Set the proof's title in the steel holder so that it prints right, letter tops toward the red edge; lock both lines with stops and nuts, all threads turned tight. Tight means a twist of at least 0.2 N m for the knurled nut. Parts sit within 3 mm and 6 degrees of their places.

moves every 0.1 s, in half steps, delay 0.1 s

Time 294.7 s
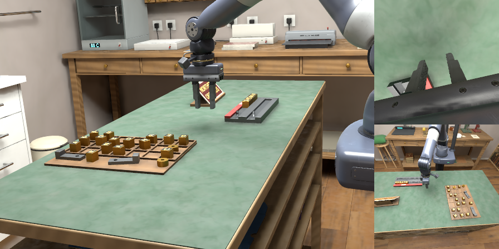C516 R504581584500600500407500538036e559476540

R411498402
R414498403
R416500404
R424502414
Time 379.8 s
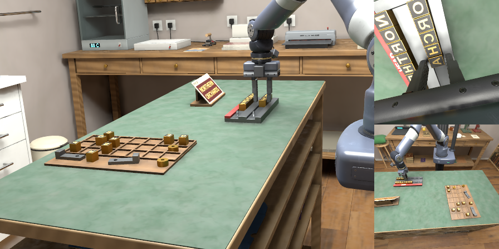C516 R557586628500600500594500465033e585480564

R471470472502490499500
R443484446502480499500
R418496422502470499500
R404498411502466499500
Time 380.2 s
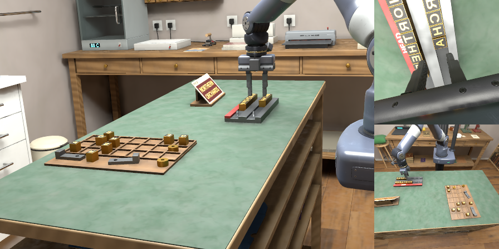C516 R550581622500600501596501473036e583475559

R395498403502464499500
R397498402502462499500
R397498404503462501500
R397500402503462501500
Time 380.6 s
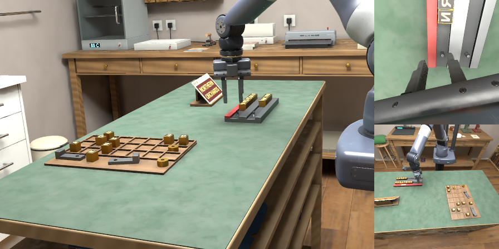C516 R525581599500600503600500503036e569472545

R397500402503464501500
R395498403501464502500
R397498404501462502500
R394498401501462502500
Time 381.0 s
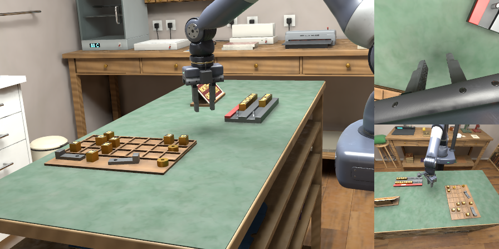C516 R502581578498600505595500531036e558474535

R397498404503464501500
R395500405503464501500
R395500403501462502500
R398498406501462504500
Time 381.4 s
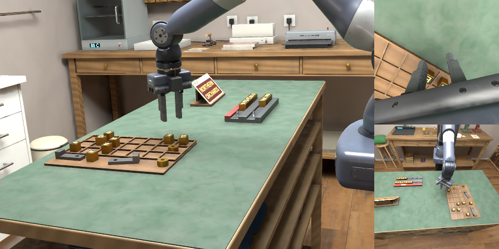C516 R482581559497600506585499553036e549478527

R395498403501462504500
R395498405501464502500
R400500407501464502500
R407500414501466504500
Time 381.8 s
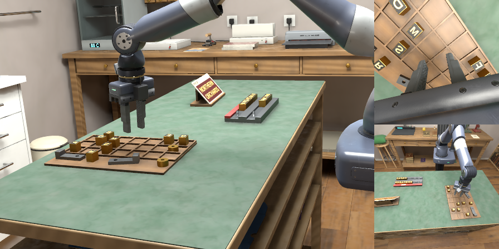C516 R456581535494600506564499577036e535493514

R420504426499472504500
R441510444499478503500
R463510466499486503500
R481508483
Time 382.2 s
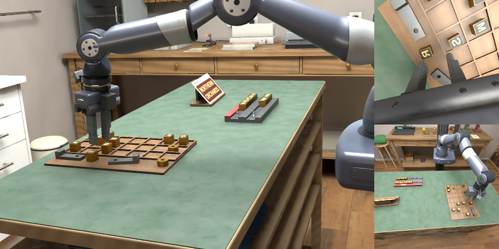C516 R440583521492600505547500588036e527509508

R494504494501498502500
hold
hold
hold
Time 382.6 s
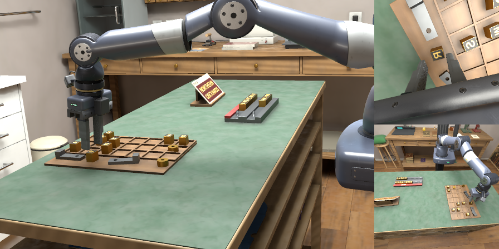C516 R438584519491599505546500589036e526511508

hold
hold
R504498505
hold
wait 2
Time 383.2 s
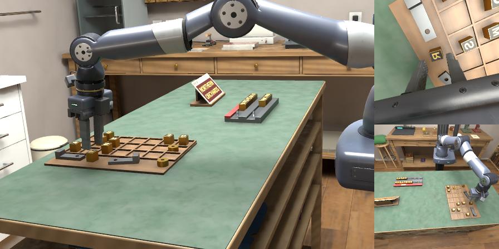C516 R438584520491599505546500589036e527511508

R503502501
R501508502500498500500
R501516502
R501520502
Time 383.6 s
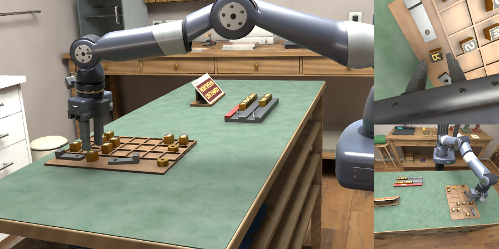C516 R438585520491599505545500589036e526512508

R503520501
R503516501
R503510501
R503504501
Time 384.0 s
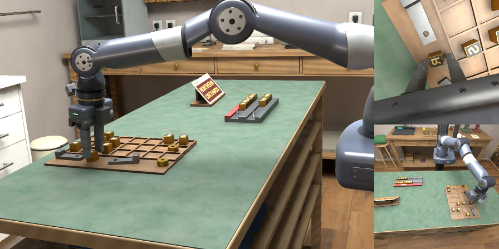C516 R438590520491599505545500589036e526514508

hold
hold
R503498501498498501464
hold
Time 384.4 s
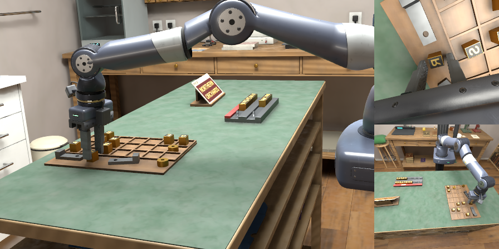C516 R438590520491599505545500589036e526514508

R503498501500500500500
hold
hold
hold
hold
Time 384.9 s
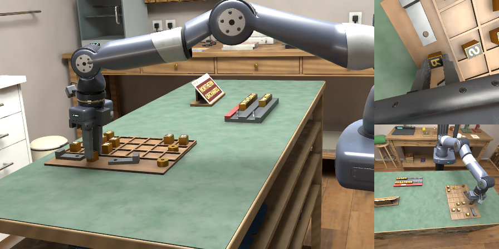C516 R438590520491599504545500590023e526515509

hold
R503482501
R503466501
R506448504500502500500
R514442510500504500500
R536456530500512500500
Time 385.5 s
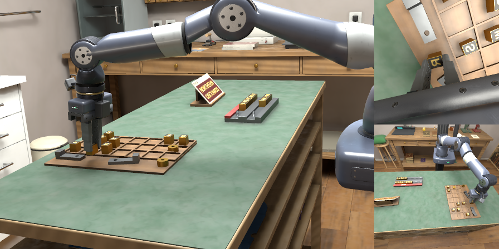C516 R438584520491600505545500589023e526512509

R563478554500522500500
R590492577500530500500
R603496589500536500500
R609498594500538500500
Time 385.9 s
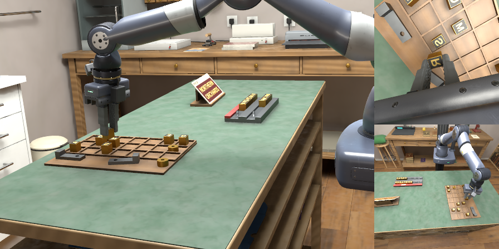C516 R450578531492599506558500582023e534494513

R611498595500540500500
R610496591500538500500
R610498591501538497500
R608498592501538497500
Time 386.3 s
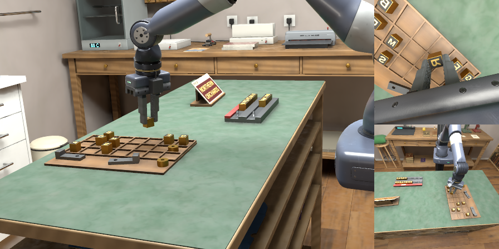C516 R474578551493599508579501561023e547479523

R609498594499538498500
R609498594500538500500
R609498594502538499500
R610498593502538499500
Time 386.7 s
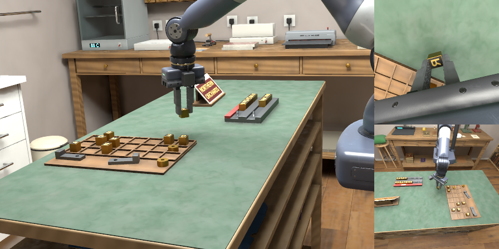C516 R497579572496600509593501536023e558472532

R608498592500538500500
R610498593499540498500
R608498592501538497500
R606498593502538499500
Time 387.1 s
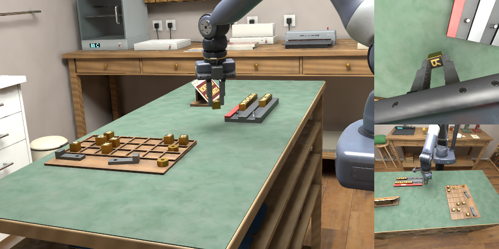C516 R520579592499600510600500508023e569469541

R605498591502538499500
R601498586500536500500
R593500578500532500500
R569504559502524499500
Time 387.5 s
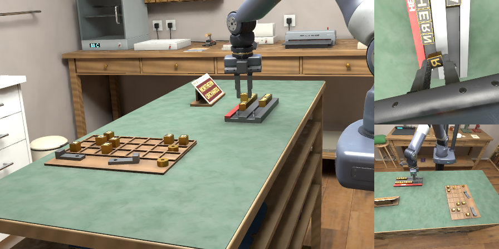C516 R543579612502600510598500479023e579470551

R550508542501518497500
R530506526502512499500
R515504512
hold
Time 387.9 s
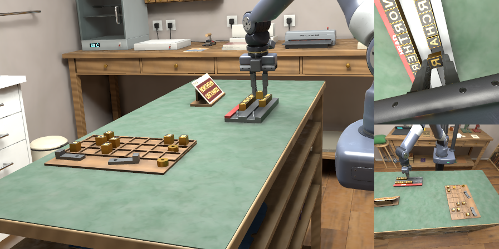C516 R555580622503599510594500465023e584472556

R502500499500500500500
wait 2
R499498498
hold
R499498496
R498498494
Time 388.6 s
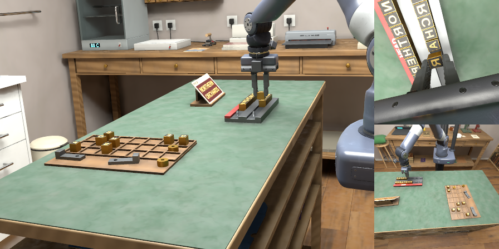C516 R555581623503599510593500465023e584472557

hold
hold
R502504499
R503510501
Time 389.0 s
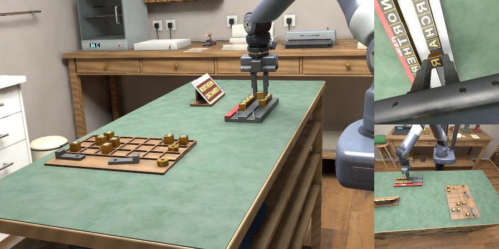C516 R555581622503599510594500465023e584472556

R503516501499502498500
R502518499
R502518499
R502518499
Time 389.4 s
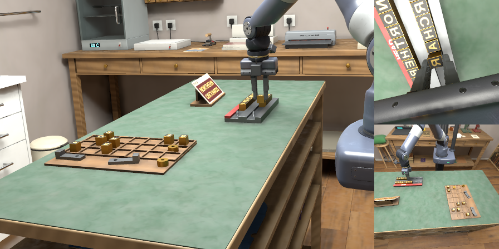C516 R555584623504599509593499464023e583474558

R503514501
R503510501
R503506501
R503504501
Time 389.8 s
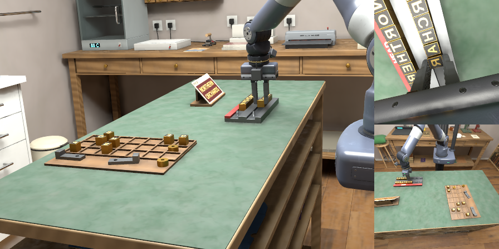C516 R555588623504599509593499464023e583476560

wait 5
R502500499
hold
hold
R502500499500500500510
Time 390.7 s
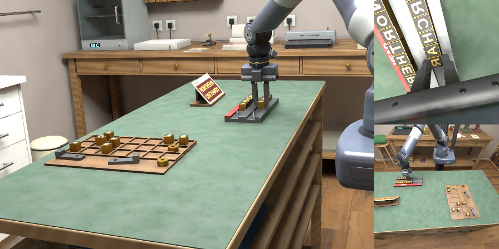C516 R556588623504599509593500464023e583476560

hold
hold
hold
R502492499
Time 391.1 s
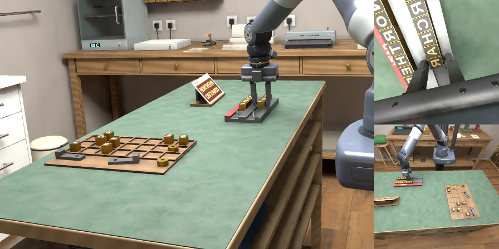C516 R556589623504599509593499464033e583477560

R502478499
R497468497
R489464491500504500500
R467470478498514501497
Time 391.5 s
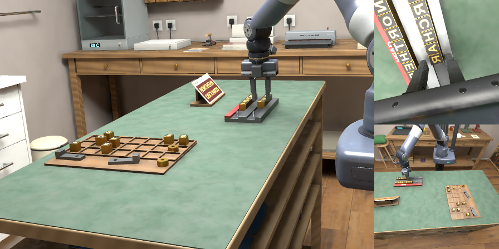C516 R555584623504599509593499463033e583475559

R437484458495526504500
R410496442493536504500
R394500433493542504500
R384500428491546505500
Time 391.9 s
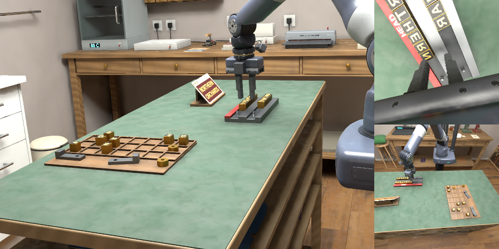C516 R540581614503600505583500444030e578474554

R381498425492548507500
R384500428494546508500
R382500428494546508500
R385500430493546509500
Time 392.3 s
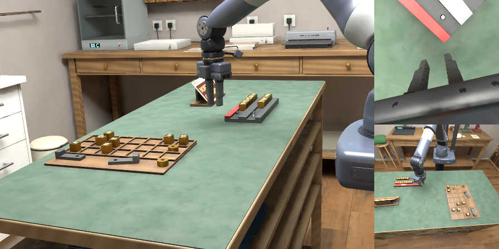C516 R514581598499600499559500419030e566477549

R383498430495548510500
R382498428498548511500
R382498428498548511500
R380498429498548511500
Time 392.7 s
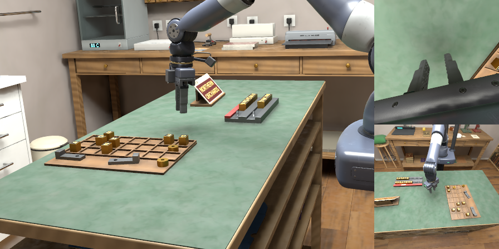C516 R488581582491600498527500404030e555482542

R381498431498546511500
R384498432500546513500
R384498432502548512500
R387500435501546510500
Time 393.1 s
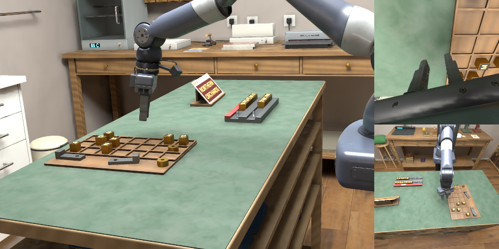C516 R459581565482598503488500401030e541492532

R392500440501542510500
R410504448503536509500
R434508461503528508500
R458510476502520506500
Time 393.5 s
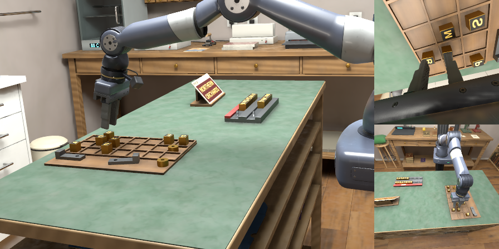C516 R439582554478597509462500408030e531508524

R480506490501510504500
R492502496
hold
R502500499
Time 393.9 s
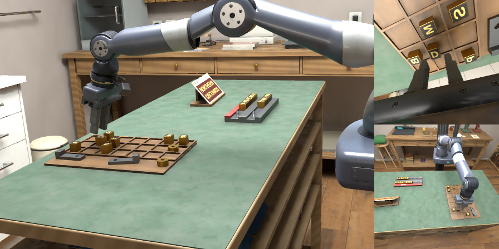C516 R436583552477597511457500410030e529512523

hold
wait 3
R503496503
hold
hold
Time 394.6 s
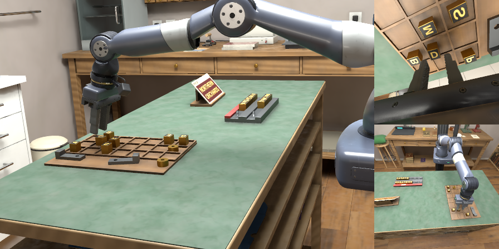C516 R436583552477597511458500409030e529512523

hold
R504504501
R504510501
R502516499
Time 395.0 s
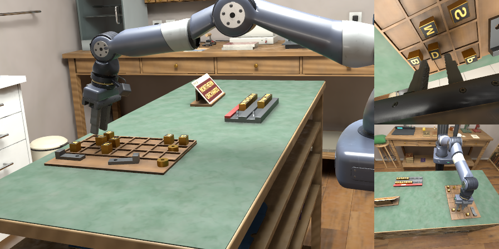C516 R436584552477597511458500409030e529512523

R502520499
R502518499
R504516501
R504512501
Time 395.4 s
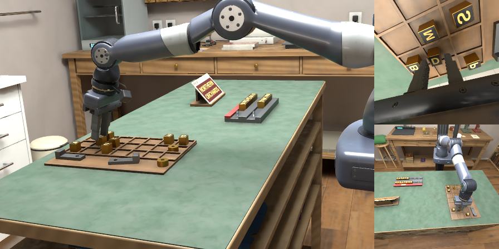C516 R436588552477597511458500409030e529513523

R503506501
hold
hold
R502498499500502500470
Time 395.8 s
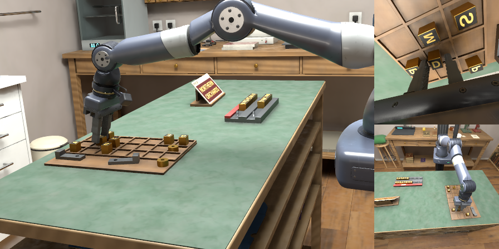C516 R436590552477597511458500409030e529514523

hold
hold
hold
hold
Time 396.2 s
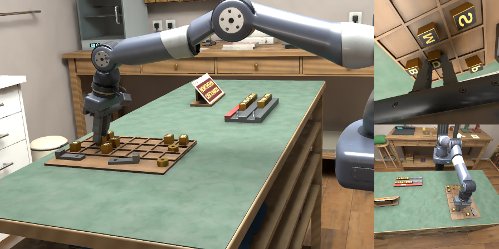C516 R436590552477597511457500410019e529514523

hold
R503482501
R504466501
R507452502
R513448508
R537462527498498501500
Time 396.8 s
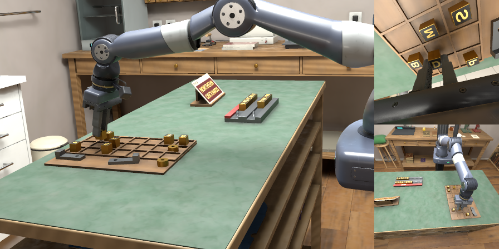C516 R436584552477597511457500410019e529511523

R565482547
R592494565500498500500
R608496575500496500500
R617496582500496500500
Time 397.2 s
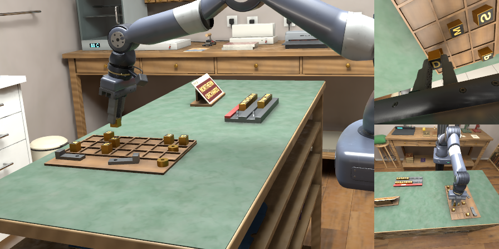C516 R448580562477597510458500409019e537496528

R615498581
R617500580500496500500
R614498579
R615498581499498498500
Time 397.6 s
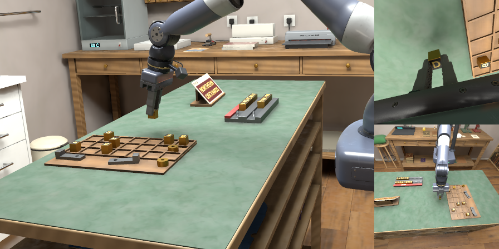C516 R473580579476597510461499408019e551482536

R611498578499496498500
R606500574
R595502567502498499500
R572514549
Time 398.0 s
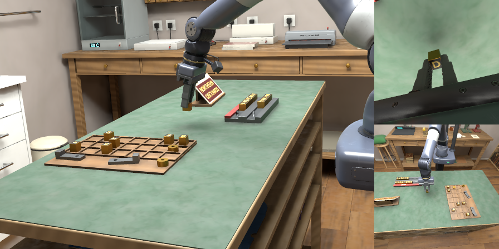C516 R497580597476597509463499407019e563476545

R552526533500498500500
R529540517
R513544508
R504536501
